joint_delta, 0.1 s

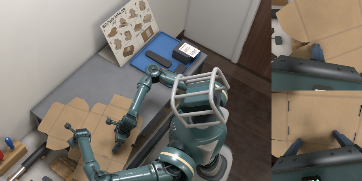R joints 88 2 -99 98 -114 76 -104, 410 108 18, 32 14 -94, 42 -91 0, 110. L joints 95 45 -110 89 -96 51 25, 585 213 18, 38 -17 -91, -40 -92 0, 0. Torso joints 296. Base. Camera -81 859 1666, 27 -53 -80, -88 -47 2

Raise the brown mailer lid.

R496494495493497496495501 L495503494495497503500500
